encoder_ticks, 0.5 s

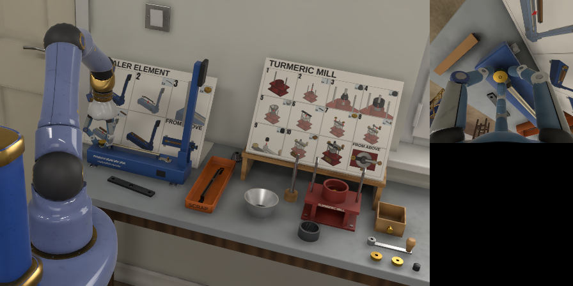R joints -30 45 -17 83 15 53 72, 572 178 71, 1 0 -100, 45 -89 0, 30, tips 0 -24 147, 20 11 147, -20 11 146. Torso joints 494. Base. Camera -833 -613 947, 84 25 -47, 33 -94 9
1704,2564,1853,2996,2221,2652,2870,30,0,-24,147,20,11,147,-20,11,146,494,0,0,2048

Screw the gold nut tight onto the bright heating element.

1712,2565,1868,2995,2208,2649,2816,30,0,-22,147,19,11,147,-19,11,146,494,0,0,2048
